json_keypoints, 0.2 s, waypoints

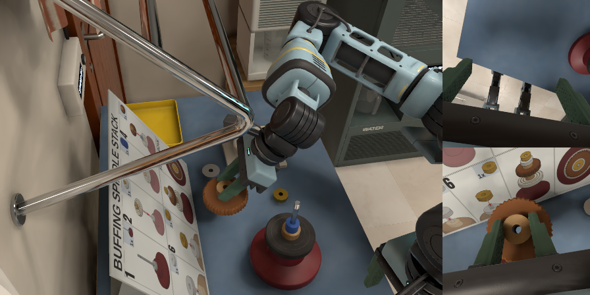R 530 -310 159, 54 -18 -82, -30 -95 1, 33. L 429 57 276, 0 0 -100, 0 -100 0, 110. Base. Camera 730 188 828, -25 -65 -72, -94 34 2
{"right": {"points": [465.3, -287.8, 257.8, 538.3, -284.5, 159.0, 522.6, -334.7, 159.7]}, "left": {"points": [428.7, 57.5, 395.9, 428.7, -7.5, 275.9, 428.7, 122.5, 275.9]}, "base": [0.0, 0.0, 0.000]}

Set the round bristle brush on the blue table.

{"right": {"points": [425.2, -340.0, 187.8, 493.7, -349.5, 89.3, 488.5, -368.8, 89.5]}, "left": {"points": [428.3, 57.5, 396.1, 428.4, -7.5, 276.1, 428.3, 122.5, 276.1]}, "base": [-0.8, -0.1, 0.000]}
